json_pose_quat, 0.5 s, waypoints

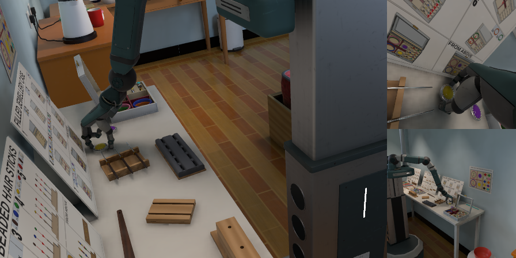R 364 526 15, 0 1 -100, 52 85 1, 30, tips 15 15 125, 15 77 126, 6 43 74. Base. Camera -782 513 615, 86 -21 -47, -30 -94 -14
{"arm": {"position": [0.364, 0.526, 0.015], "rotation": [0.001, 0.271, 0.962, 0.003], "gripper": 0.030, "thumb": [0.015, 0.015, 0.125], "index": [0.015, 0.077, 0.126], "middle": [0.006, 0.043, 0.074]}, "base": [0.000, 0.000, 0.000]}

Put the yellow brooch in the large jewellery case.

{"arm": {"position": [0.364, 0.526, 0.011], "rotation": [0.001, 0.272, 0.962, 0.003], "gripper": 0.011, "thumb": [0.015, 0.020, 0.125], "index": [0.014, 0.067, 0.125], "middle": [0.006, 0.043, 0.073]}}
